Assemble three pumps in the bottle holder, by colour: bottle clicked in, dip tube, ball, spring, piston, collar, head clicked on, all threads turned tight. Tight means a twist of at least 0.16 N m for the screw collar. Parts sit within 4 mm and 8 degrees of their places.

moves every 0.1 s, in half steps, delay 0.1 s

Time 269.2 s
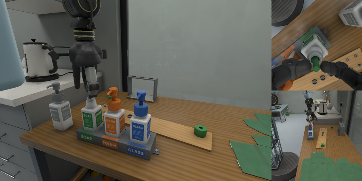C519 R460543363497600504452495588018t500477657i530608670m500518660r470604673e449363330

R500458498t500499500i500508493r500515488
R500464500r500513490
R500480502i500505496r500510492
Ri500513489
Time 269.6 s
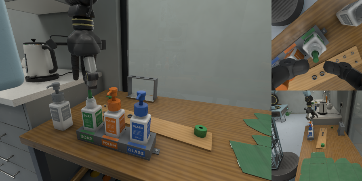C519 R460535363497600504452495588025t500475657i530613667m500522660r470621660e444358323

Rr500502498
hold
Ri500505496
hold
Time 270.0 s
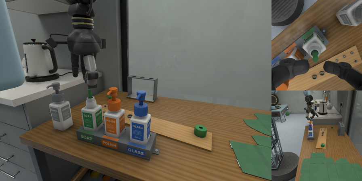C519 R460535363497600504452495588025t500475657i530623659m500522660r470624657e444358323

Rt500500501
Rt500493508m500508507
Rt500475518m500529518
Rt500450520m500546519
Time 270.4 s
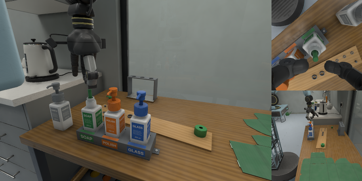C519 R460535363497600504452495588033t500471662i530625657m500527665r470624657e444358323

Rt500447512m500552510
Rt500457501m500536501
Rt500476496m500522497
hold
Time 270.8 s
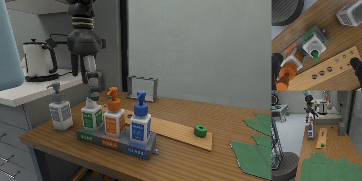C519 R460535363497600504452495588146t500414678i530625657m500583680r470624657e444358323

hold
R506470499t500500499m500499500
R520444499500498500500t500504499m500494500
R554438497500490500500t500507500m500491500
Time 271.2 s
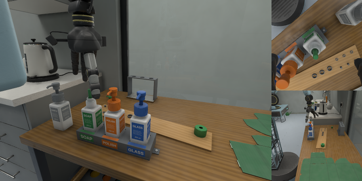C519 R461531363497600504452495587152t500409676i530625657m500588678r470624657e443357321

R593458498500484498500t500509499m500490499e533482473
R619480500498480498500t500510499m500490499e552496497
R625492499498480498500t500509500m500490500e564506512
R627498499500480498500t500508500m500490500e569512515
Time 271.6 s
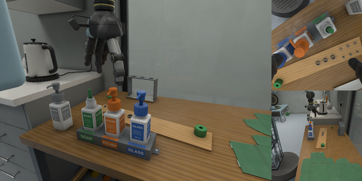C519 R480524363497600503442496581131t500421676i530625657m500575678r470624657e449352315

R629500499500480498500t500507500m500490500
R627502499499478496500t500507500m500489500
R627502497499478496500t500507499m500489500
R625510497499480496500t500508499m500489500
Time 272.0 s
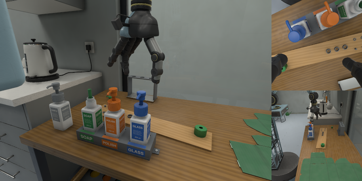C519 R506524363498600503430497571110t500429676i530625657m500562678r470624657e464355317

R623524498500480498500t500508500m500489500
R613546499498478498500t500509500m500489500e581546535
R605566500500478498500t500509500m500489500e584558541
R593582500499478496500t500509500m500488500e588566541
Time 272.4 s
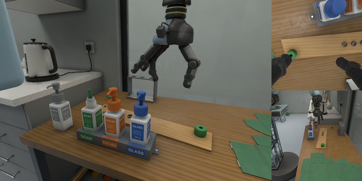C519 R531530362498600501419498559087t500438676i530625657m500548678r470624657e481362322

R587592498499480496500t500509500m500495500e594572536
R583596499500480498500t500509500m500495500e593578532
R581596499500480498500t500510500e590580526
R575590500502480498500t500510500e583578519
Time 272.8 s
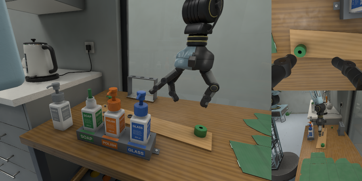C519 R549550362499600500411499546069t500448676i530625657m500540678r470624657e500377330

R566582499502482498500t500501500
R552562499502486498500t500502500i500498502m500493499r500498501
R534540501502492498500t500502500i500499500m500499500r500501500
R516518500t500505500r500501499
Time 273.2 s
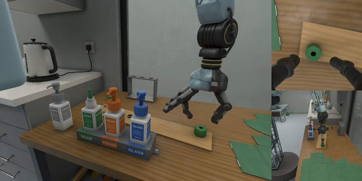C519 R563566362499600500406499535058t500454676i530624657m500535678r470623658e517394333

Rt500505500
R500500500500500498500t500501500m500499500
Rt500504499i500503497m500494499r500498502
Rt500503500i500505496m500501500r500501500
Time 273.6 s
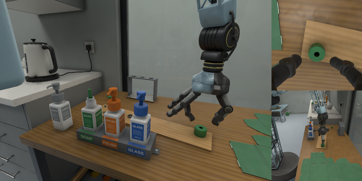C519 R563566362500600500406500535056t500457676i530619662m500537678r470624657e517394333

Rt500502500
R500502500
R498518502i500504496
R500536502
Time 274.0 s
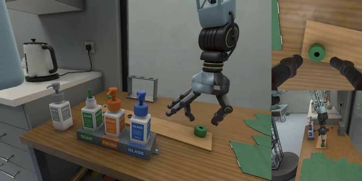C519 R563567362500600500406500535055t500459676i530623659m500537678r470625657e517394334

R500544502
R500540500i500504496
R498530500
R500520500
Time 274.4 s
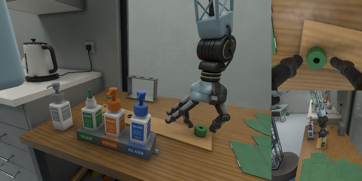C519 R563575362500600500406500535055t500459676i530621660m500538678r470625657e520400336

R500510500
hold
hold
hold
hold
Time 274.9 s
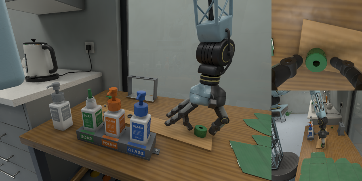C519 R563577362500600500406500535055t500459676i530622660m500538678r470625657e521403336

R500500500t500503500i500503497m500497500
R500502500t500505500m500495500
Rt500505500
Rt500505500m500495500
Rt500505500m500495500
Rt500505500m500495500
